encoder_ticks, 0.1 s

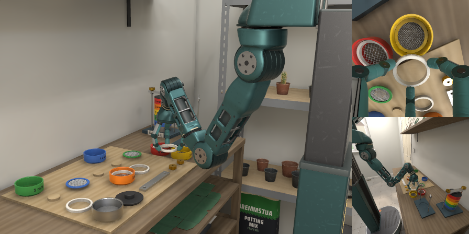R joints 20 22 120 -23 -106 -157, 450 -175 62, 0 1 -100, -56 83 0, 67, tips 0 -40 152, 38 22 152, -36 21 153. Torso joints 637. Base. Camera -184 979 509, 45 -86 -25, -88 -47 2
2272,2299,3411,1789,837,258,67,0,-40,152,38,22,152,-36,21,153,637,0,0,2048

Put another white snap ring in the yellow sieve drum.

2346,2299,3416,1820,842,222,52,0,-36,151,32,19,151,-29,17,151,637,0,0,2048
